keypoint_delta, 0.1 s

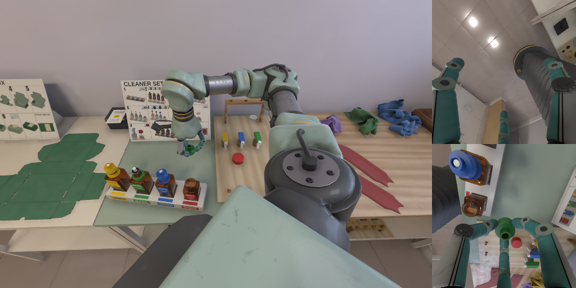R -92 461 398, 0 100 0, 38 0 92, 28, tips 0 -20 146, 21 12 146, -19 12 146. L -484 308 -246, 0 100 0, 14 0 99, 142, tips 0 82 147, 71 -41 147, -71 -41 147. Base. Head -52 47. Camera 657, 0 74 68, 100 0 0

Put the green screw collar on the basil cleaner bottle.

R425487472525501513474501489t500512495i485491493m515491493 L500500500500499500500500500 B500500500 E501500
